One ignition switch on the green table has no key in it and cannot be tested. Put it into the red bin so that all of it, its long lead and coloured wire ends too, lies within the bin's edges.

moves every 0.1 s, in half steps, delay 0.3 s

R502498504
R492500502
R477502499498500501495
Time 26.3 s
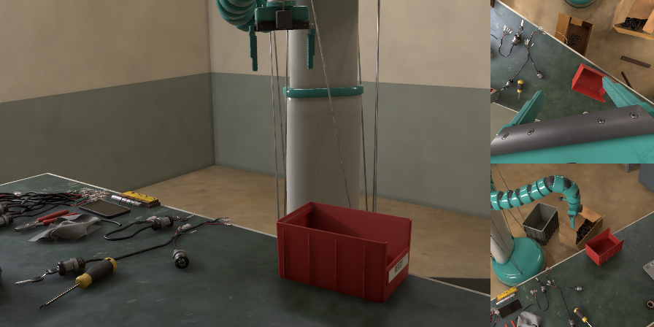C514 R520529577500600500600500507110e506471630

R458504493496498500500
R441504490493496499493e461520503
R422508489493496499500e453524500
R408514485491496500494e446516505
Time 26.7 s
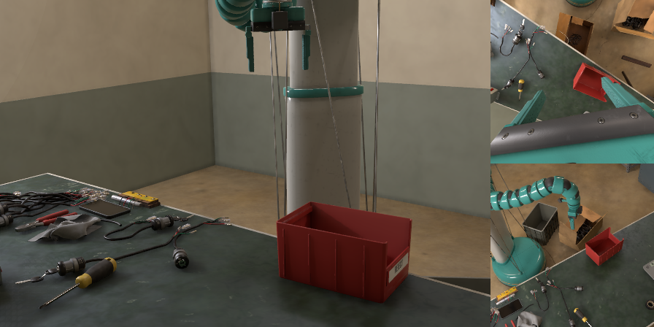C514 R515530576500600499600500507105e503472630

R399516483489496501500
R397516484488496502493
R398518481487494500500
R398522481487494500490
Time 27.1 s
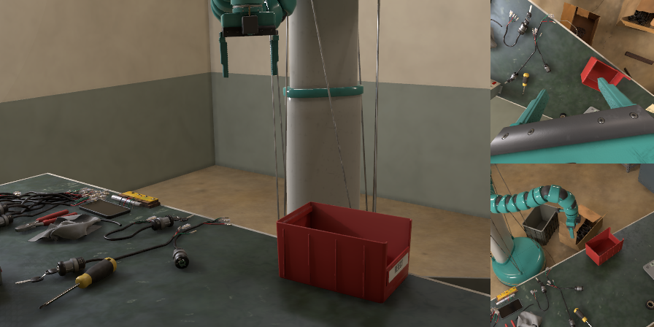C514 R497532572501600493599500510094e492475631

R399524480483492502500
R404528480479492502489
R416532483479492502500
R435536484477492503496
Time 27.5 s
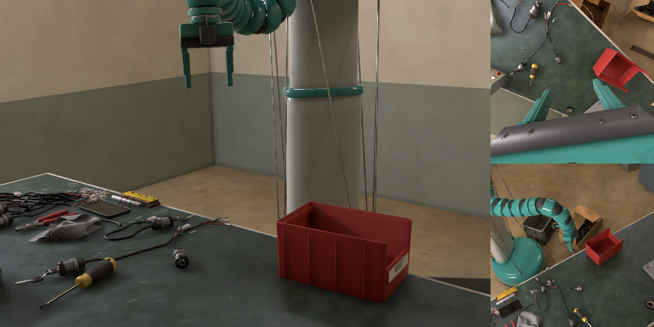C514 R475538568502599484599501515077e480479633

R462534488481492503500
R481522494485494501500
R497510499489496501500
hold
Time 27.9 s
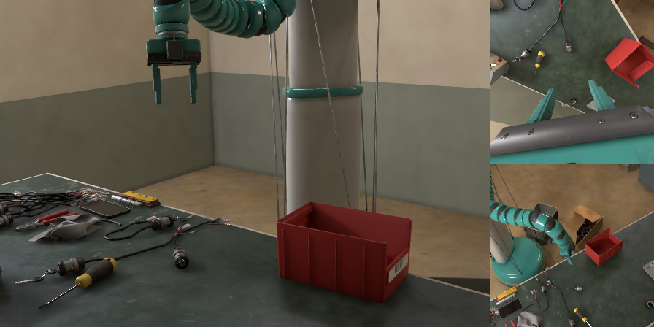C514 R461545564502596471598504520062e471489637

hold
hold
R503498501
hold
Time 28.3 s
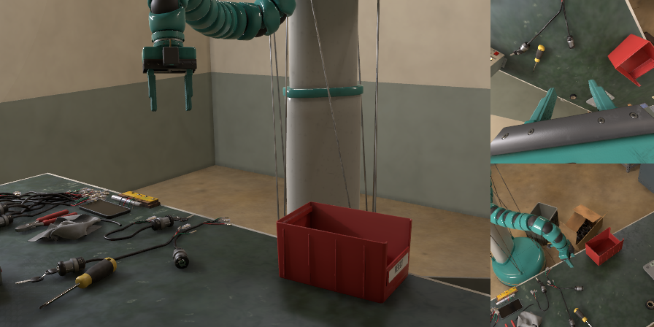C514 R460547563502594467597505522062e470492639

R504500503
R504506503
R502516504
R502524504
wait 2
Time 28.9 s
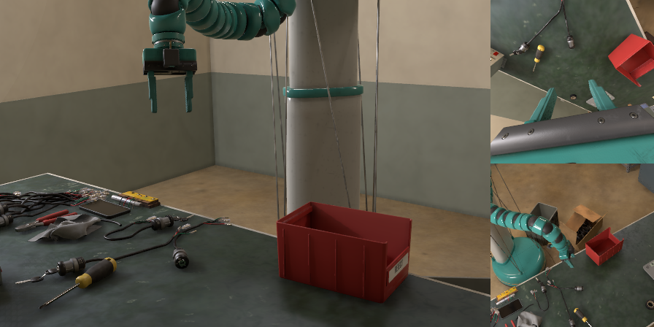C514 R460550563502594467597505522062e470493639

hold
hold
hold
hold
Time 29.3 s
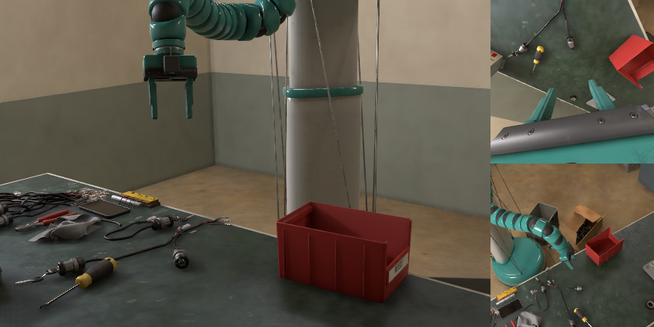C514 R460551563502594467597505522062e470495639

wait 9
R502504504
R502516504e499518498
R502526504e497530499
R503534501e496540497
R503538501e499542498
R504548503e499550498
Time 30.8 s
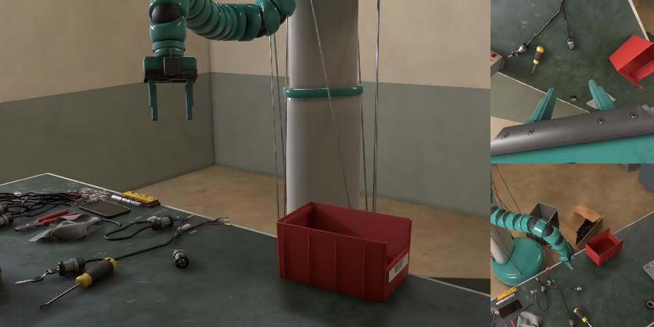C514 R460554564502594467597505522062e470498640

R502556504e499556498
R501554502e499554498
R501550502e499550498
R502544504e499546498
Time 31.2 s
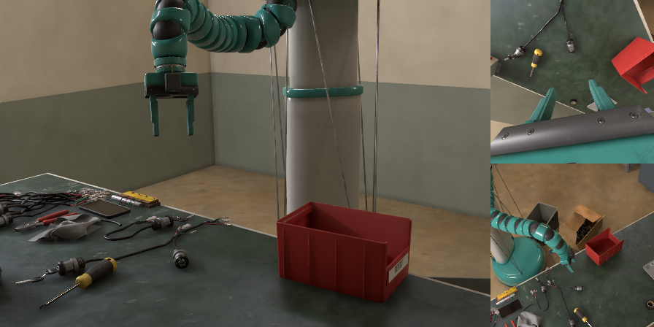C514 R460564563502594467597505522062e470508639

R502542504e499546498
R502544504e499548498
R504546503e499550498
R503546501e499548498
